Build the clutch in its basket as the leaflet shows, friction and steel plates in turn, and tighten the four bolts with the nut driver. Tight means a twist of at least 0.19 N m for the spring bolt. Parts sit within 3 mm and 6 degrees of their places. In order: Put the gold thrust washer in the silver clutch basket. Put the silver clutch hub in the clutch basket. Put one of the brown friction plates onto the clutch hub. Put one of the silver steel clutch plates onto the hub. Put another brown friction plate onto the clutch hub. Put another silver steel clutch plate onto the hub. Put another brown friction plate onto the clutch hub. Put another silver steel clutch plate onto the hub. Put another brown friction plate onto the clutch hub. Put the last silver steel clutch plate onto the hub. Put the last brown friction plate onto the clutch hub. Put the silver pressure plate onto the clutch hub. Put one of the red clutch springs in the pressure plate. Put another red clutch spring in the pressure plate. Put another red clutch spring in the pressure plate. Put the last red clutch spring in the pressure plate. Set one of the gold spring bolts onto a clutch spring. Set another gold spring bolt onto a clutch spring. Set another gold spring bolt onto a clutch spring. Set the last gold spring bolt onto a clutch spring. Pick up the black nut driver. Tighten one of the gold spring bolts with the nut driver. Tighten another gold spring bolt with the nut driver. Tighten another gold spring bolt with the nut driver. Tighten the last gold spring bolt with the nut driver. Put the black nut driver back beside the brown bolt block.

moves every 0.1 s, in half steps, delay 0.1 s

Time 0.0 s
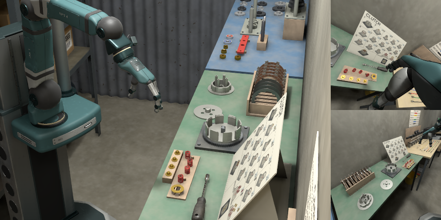C531 R475698598501600501574500433096t515488623i521606624m504606625e384647673

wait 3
Re500492500
hold
R500502500e500484500
Re500482500
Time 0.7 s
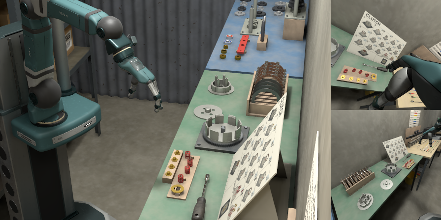C531 R475698598501600501574500433096t515488623i521606624m504606625e384646673

Re500478500
Re500478500
Re502474499
Re501470498
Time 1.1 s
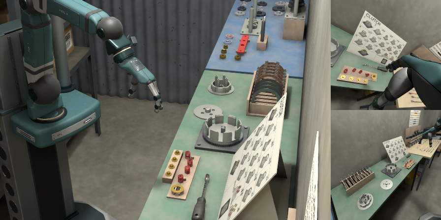C531 R475698598501600501574500433096t515488623i521606624m504606625e384642673

Re501468498
Re503466497
Re503464497
Re505460496
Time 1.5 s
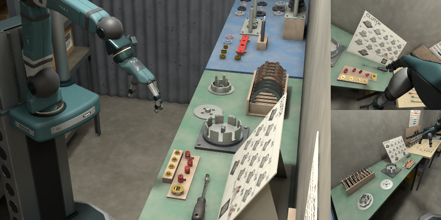C531 R475698598501600501574500433096t515488623i521606624m504606625e385634672

Re505458495
Re507458494
Re507458494
Re508458491
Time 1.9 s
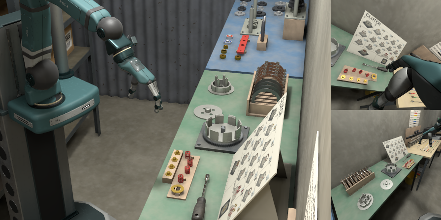C531 R475698598501600501574500433096t515488623i521606624m504606625e386625671

Re510458491
R500502500e510458491
Re512458490
Re511458488
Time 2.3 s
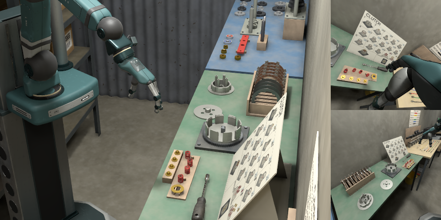C531 R475698598501600501574500433096t515488623i521606624m504606625e388618670

Re513458488
Re513458488
Re515460487
Re515460487
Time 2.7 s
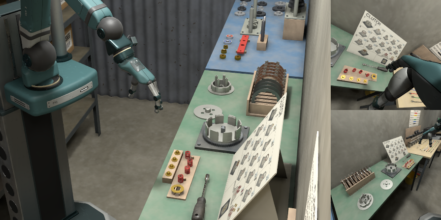C531 R475698598501600501574500433096t515488623i521606624m504606625e391607667

Re515460485
Re516460485
Re518462484
Re518462484
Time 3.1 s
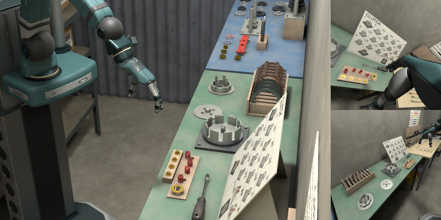C531 R475698598501600501574500433096t515488623i521606624m504606625e395599664

Re518462482
Re520464482
Re520464482
Re520466482
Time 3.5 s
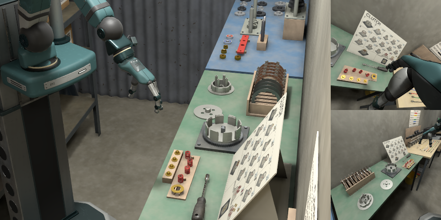C531 R475698598501600501574500433096t515488623i521606624m504606625e398593661

Re518470482
Re515476485
R500498500e513480488
Re510482491
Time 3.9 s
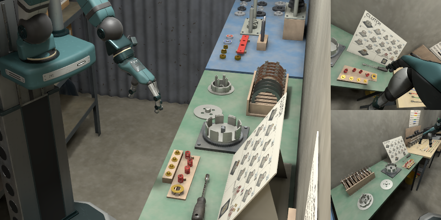C531 R475699598501600501574500433096t515488623i521606624m504606625e402587657

Re510486491
Re508488491
hold
Re505492495
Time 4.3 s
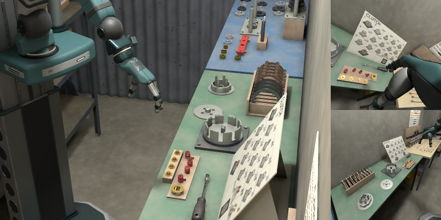C531 R475698598501600501574500433096t515488623i521606624m504606625e404584655

hold
hold
hold
hold
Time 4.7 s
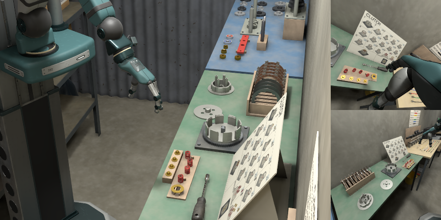C531 R475698598501600501574500433096t515488623i521606624m504606625e405583655

B502500497
B509500487
B521499471
R502502493 B532499454
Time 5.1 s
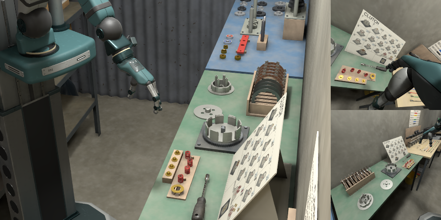C531 R474698595501600500573500431096t515488623i521606624m504606625e405583653

B541498442
B547497433
R498498499 B550497430
B547497434
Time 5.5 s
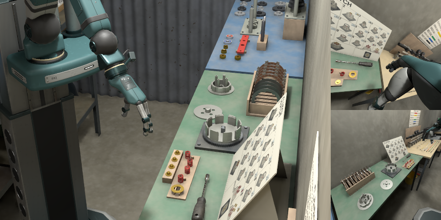C531 R469698564501600500560500420096t515488623i521606624m504606625e411583636

B542498441
B533498454
B522499470
R499498504
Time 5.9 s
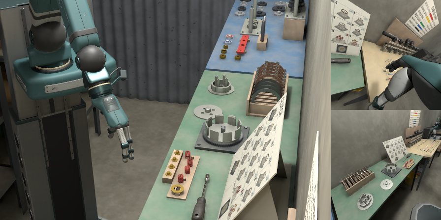C531 R460698538501600501546500411096t515488623i521606624m504606625e413583617

R502498506 B504500506
B505500522
B510500536
R503502497 B514500550
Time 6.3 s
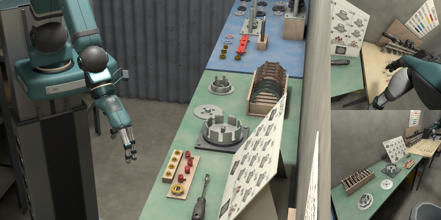C531 R464698538501600500549500413096t515488623i521606624m504606625e415583614

B517501562
B519501570
B521501574
B521501575
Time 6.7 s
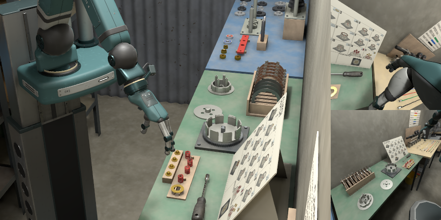C531 R492698548501600501566500425096t515488623i521606624m504606625e429583613

R502500499 B521501575
B519501569
B516501559
R498500501 B513501547
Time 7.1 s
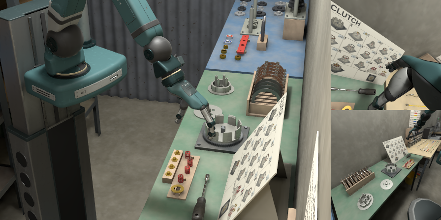C531 R514698562501600501578500438096t515488623i521606624m504606625e438583614

B510500533
R498500499 B505500517
hold
R498498499
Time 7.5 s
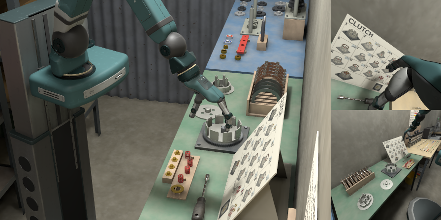C531 R523698569500600501583500444096t515488623i521606624m504606625e444583615

hold
hold
hold
hold
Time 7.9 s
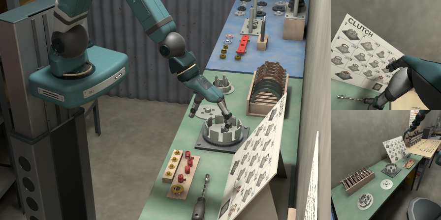C531 R522698569501600501583500444096t515488623i521606624m504606625e444583615

hold
Ri499500500m500491500
Ri497500500m500470494
Ri495500500m501447474
Ri495500500m502450453
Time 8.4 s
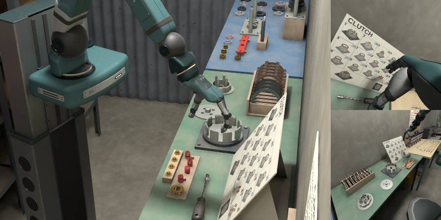C531 R522698569501600501583500444096t515488623i520606624m504594625e444583615

Rm501470457
hold
Rm501499492
Rm501500498
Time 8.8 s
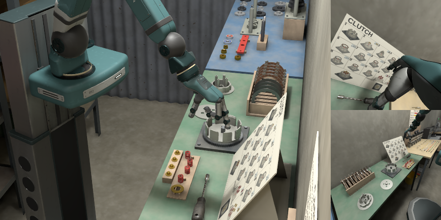C531 R522698569501600501583500444071t515488623i515605624m506544576e444583615

hold
R498504501t500507502i500488502
R494516500t500512501i500483498
R485530500500502500500i500485496
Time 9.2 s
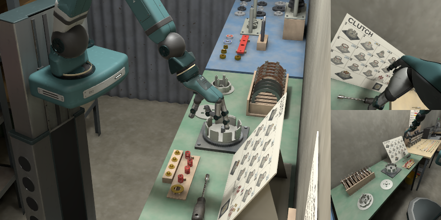C531 R521699569500600501583500444060t515494625i515594625m507544574e445583615

R477550500500504500500t500510499i500487487
R470570498500504500500t500509494i501488485
R462588498500504500500t500512487i501491488
R456600500500506500500t500512484i500497495
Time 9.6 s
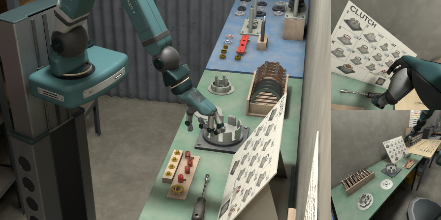C531 R516713569500600501581500442037t516508619i516577609m507544574e451587609

R452606499500506500500t500509490i499502500
R452610499498506501500t500507498i501494498m500500498
R454608499498506501500t500502497i500499499m499500500
R454602499500506500500t500504499i501493498m500500499
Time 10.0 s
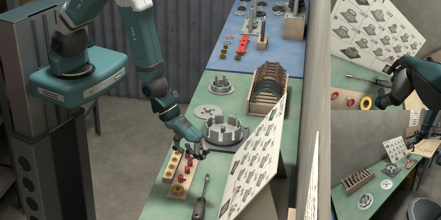C531 R507733569500600500579500439026t516518610i516574607m507544573e459594601

R460588499500506500500t501511496i502489496m500500497
R466572499500504500500t500499499i499502501m500500501
R481554499i499507502
R491538498500502500500
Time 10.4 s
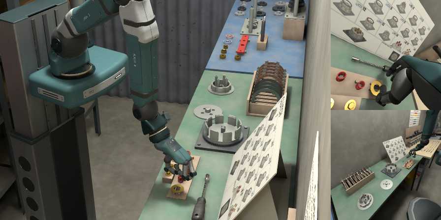C531 R500750569500600500576501435019t516522607i517570606m506544573e469608590

R498518499
hold
hold
R496510501
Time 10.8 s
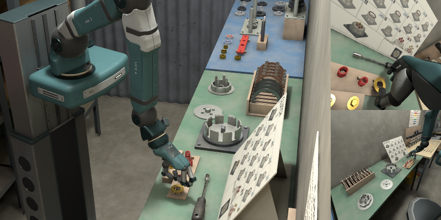C531 R499754568500600500576500435027t516518607i516576608m506544575e471613587

R495520504498500499500
R497522503
R498518501
R500516500
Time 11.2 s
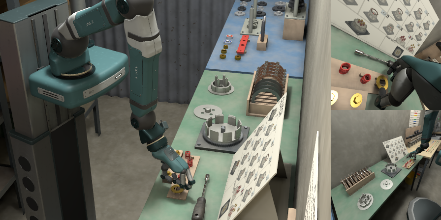C531 R498758569501600500576499435027t516518607i516576608m506544575e473617585

R500514500
hold
hold
R500500500
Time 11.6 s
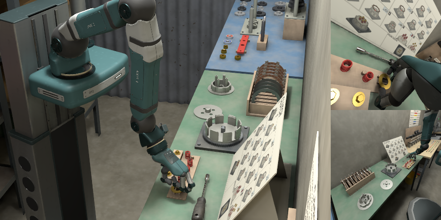C531 R498760569501600499576499435027t516518607i516576608m506544575e474619585

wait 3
Rt501505499i501495500
hold
Ri501495500
Rt500502500i500495500
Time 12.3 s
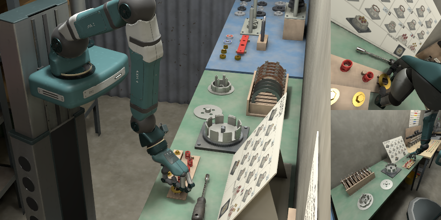C531 R498760569501600499576499435022t517521606i517572608m506544575e474619585

Ri500495500
Rt500498500i500495500
Rt500496500i501495500
Ri501495500
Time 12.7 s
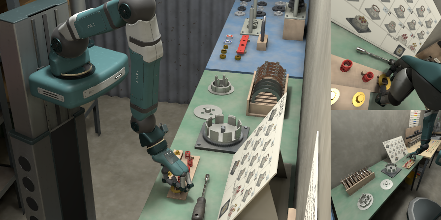C531 R498760569501600499576499435017t517523606i517567608m506544575e474619585

Ri501495500
Ri500495500
Ri500495500
Ri500495500
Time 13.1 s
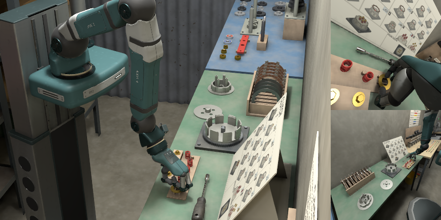C531 R498760569501600499576499435018t517519606i518561608m506544575e474619585

Ri501495500
Ri501495500
Ri501495500
Rt500501500i500499499
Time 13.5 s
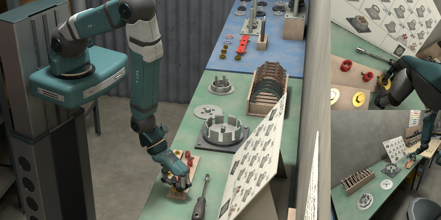C531 R499760569501600499576499435015t517519606i519555608m506544574e474619585

Rt500504499i500498498m500500498
Rt500505499i500498498m500500497
Ri500498499m500500497
Rt501503501i500499502m500500502
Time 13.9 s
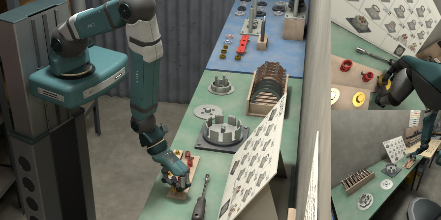C531 R498760569501600499576499435010t517523606i519552606m506544573e474619585

Rt501504501i500500502
Rt501504501m500500502
Rt500505500
Rt500505500
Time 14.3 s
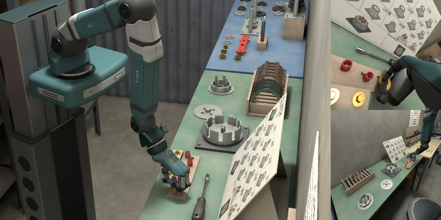C531 R498760569501600499576499435004t518528607i519551608m506544574e474619585

Rt500505500
Rt500505500
Rt500505500
Rt500505500
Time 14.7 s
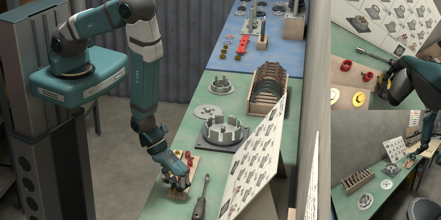C531 R498760569501600499576499435000t518534607i519551608m506544574e474619585

Rt500505500
R500498500t500505500
Rt500505500
R500498500t500501499i500498499
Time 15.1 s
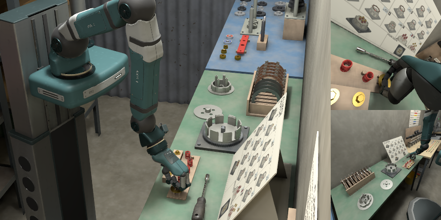C531 R498760569501600499576499435000t518539607i519552608m506544574e474619585

R500498500t500502498i500497498m500500498
R500496500m500500497
R500488500m500500497
R500474500m500500497
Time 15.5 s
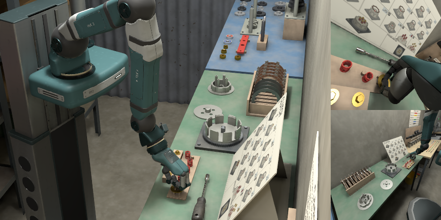C531 R499759569501600499576499435000t517540606i519551608m506544572e474619585

R504464507500498500500m500500497
R512460519500494500500
R523468537500488500500
R534476553500482500500
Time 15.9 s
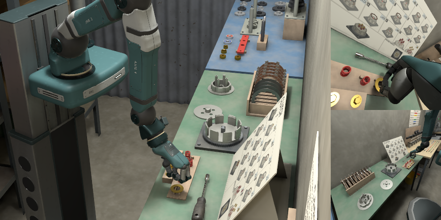C531 R500751571501600499578499437000t517540606i519551608m506544569e472611591

R544482573500476500500t501501499
R556482592500470500500
R563480605502468499500
R567478612502466499500
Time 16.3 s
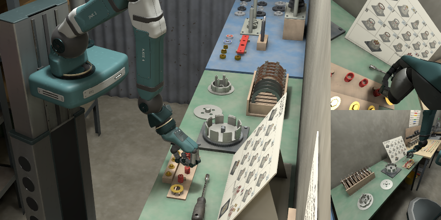C531 R508748584501600499587499450000t518539606i519551608m506544569e475608599

R568478614502466501500
R569478616502466499500i500499499
R569478616502466499500
R569476618502468499500
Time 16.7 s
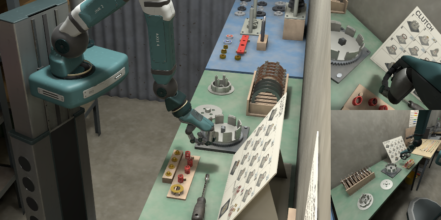C531 R521744607500600500596500473000t518539606i519551607m506544569e478604615

R566476614502470499500
R562480609502472499500
R554482595502478499500
R545486579502482499500
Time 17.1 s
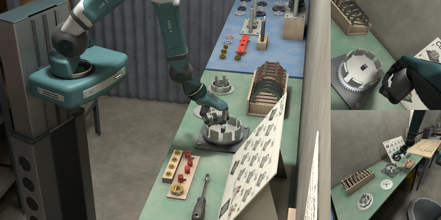C531 R533739629500600500600500494000t518539606i519551607m506544569e479602629

R531500558500488500500
R519522538500492500500
R511536524
R505540511
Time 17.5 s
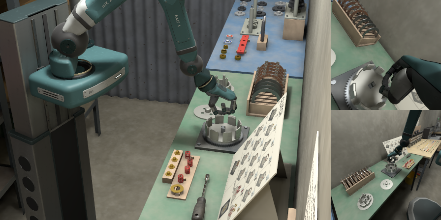C531 R540739641500600500600500504000t518539606i519551607m506544569e481604635

R501530504
R500514500499500498500t500501499
hold
R498500501500500500500
